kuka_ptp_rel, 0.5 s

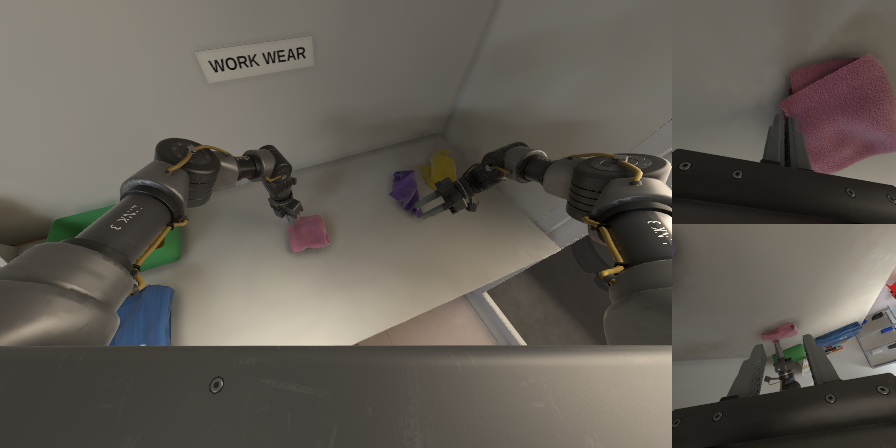R joints 77 37 -113 52 -44 60 30, 579 -287 152, -14 77 -62, -99 -7 14, 45. L joints 78 7 -123 49 -54 14 -70, 611 169 42, -2 -6 -100, -50 -86 6, 3. Torso joints 843. Base. Head 0 56. Camera 121 0 747, 56 0 -83, 0 -100 0

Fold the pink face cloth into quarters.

R: PTP_REL {A1 0.02, A2 0.06, A3 0.09, A4 0.16, A5 -0.03, A6 -0.14, A7 0.04}
L: PTP_REL {A1 2.64, A2 -2.48, A3 0.35, A4 -0.19, A5 -0.80, A6 3.09, A7 -2.51}
L: GRIP(2.3)
